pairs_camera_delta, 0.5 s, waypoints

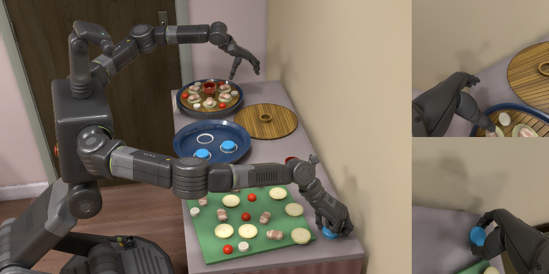R 366 268 1390, 5 81 58, 91 21 -37, 45, tips 15 18 124, 23 78 125, 7 78 125, -10 40 64, -22 39 58. L 160 -262 1983, 5 81 58, -95 22 -23, 96, tips 15 12 123, 21 -106 124, 4 -106 125, -13 -107 122, -28 -104 102. Base. Camera 1063, -5 -81 -58

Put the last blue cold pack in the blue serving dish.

R: position x=-1 y=-20 z=-14 grip=-16 thumb thumb_x=+0 thumb_y=+11 thumb_z=-1 index index_x=+0 index_y=-7 index_z=-1 middle middle_x=+0 middle_y=-7 middle_z=-1 ring ring_x=+0 ring_y=+0 ring_z=-6 little little_x=+1 little_y=+1 little_z=-4 | L: rotation rx=-0.1 ry=+0.0 rz=+0.0 | base forward=+0 left=+0 turn_left=+0.0
